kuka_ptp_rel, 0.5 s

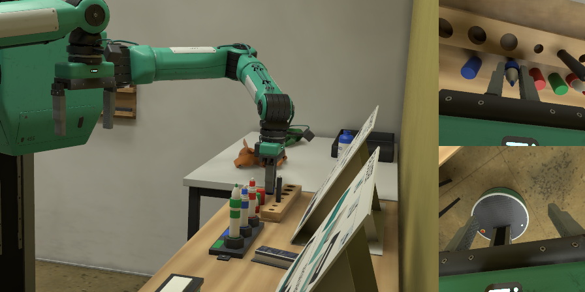R joints 106 50 -86 122 -73 98 -107, 459 -201 255, 0 0 -100, 0 -100 0, 110. L joints 97 63 -110 108 89 -76 64, 541 366 46, -1 -1 -100, 35 -94 0, 23. Torso joints 530. Base. Camera 1360 -1026 453, -57 80 -19, 81 58 4

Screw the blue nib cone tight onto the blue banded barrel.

R: PTP_REL {A1 -0.20, A2 0.00, A3 -0.12, A4 0.02, A5 -0.23, A6 -0.15, A7 -0.03}
L: PTP_REL {A1 5.92, A2 -7.29, A3 3.98, A4 -1.07, A5 6.46, A6 -7.06, A7 32.56}
L: GRIP(16.7)
SET_torso({t1 1.9})
